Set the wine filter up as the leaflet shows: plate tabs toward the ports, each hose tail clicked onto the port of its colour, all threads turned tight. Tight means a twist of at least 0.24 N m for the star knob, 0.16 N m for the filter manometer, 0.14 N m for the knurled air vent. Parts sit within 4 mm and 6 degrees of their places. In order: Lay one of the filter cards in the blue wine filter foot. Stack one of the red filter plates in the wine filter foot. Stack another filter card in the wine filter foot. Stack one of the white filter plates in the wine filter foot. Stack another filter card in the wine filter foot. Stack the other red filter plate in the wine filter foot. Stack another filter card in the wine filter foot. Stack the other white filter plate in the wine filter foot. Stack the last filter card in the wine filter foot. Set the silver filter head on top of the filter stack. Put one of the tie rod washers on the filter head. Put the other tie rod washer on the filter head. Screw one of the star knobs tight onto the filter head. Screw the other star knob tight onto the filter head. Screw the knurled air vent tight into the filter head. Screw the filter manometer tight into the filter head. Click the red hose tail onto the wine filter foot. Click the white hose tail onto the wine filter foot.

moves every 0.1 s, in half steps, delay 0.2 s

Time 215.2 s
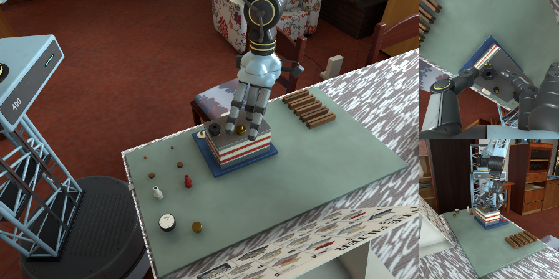C546 R522634405496600491463491407042t500466676i530623658m500531678r470624658e437498444

R497498499500398500500i500503497
R499498498502400499500
R497500499502400499500
R499500498500398500500
R500500500500398500500
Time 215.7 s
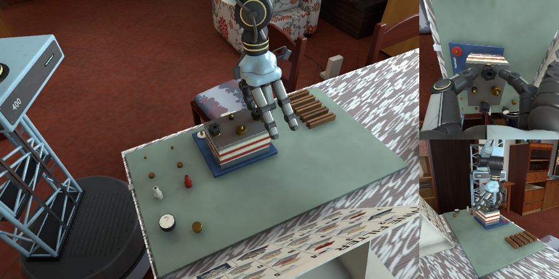C546 R522634405505600491550490414042t500466676i530622659m500531678r470625657e435489431

R500498500500398500500
R501498497502400499500
R499500498503400501500
R499500498501398502500
R499500498500398500500
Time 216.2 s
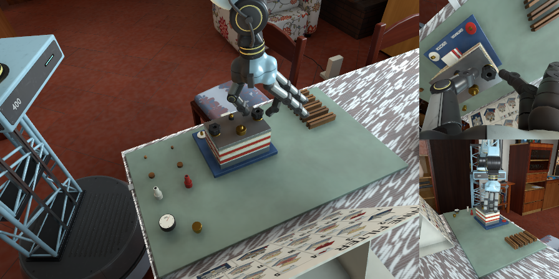C546 R522634405510599498598489486042t500466676i530622659m500531678r470625657e433485413

R501500497502398499500
R501500497503400501500
R501500497501400502500
R500500500501398502500
R498502501500398500500
